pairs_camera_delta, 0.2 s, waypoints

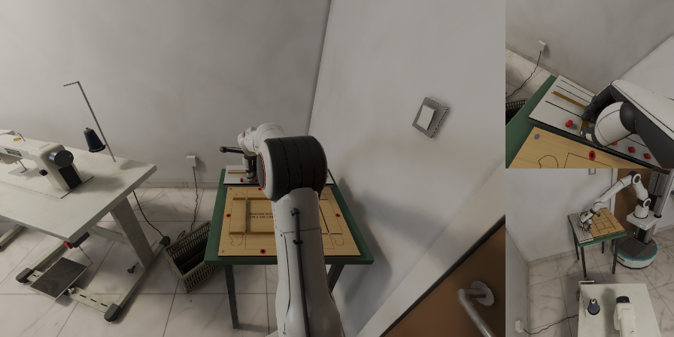R -9 35 1007, -2 82 58, 15 -57 81, 14, tips 20 47 177, 33 79 178, 9 86 179, -14 58 87, -31 57 78. Base. Head -23 36. Camera 1473, 0 -81 -59

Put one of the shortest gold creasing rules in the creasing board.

position x=-2 y=+0 z=+0 rotation rx=-0.1 ry=+5.7 rz=+4.1 grip=-14 thumb thumb_x=+1 thumb_y=+8 thumb_z=-2 index index_x=-1 index_y=-3 index_z=-1 middle middle_x=+0 middle_y=-4 middle_z=-2 ring ring_x=+0 ring_y=+0 ring_z=+0 little little_x=+1 little_y=+0 little_z=+0 | base forward=+0 left=+0 turn_left=+0.0
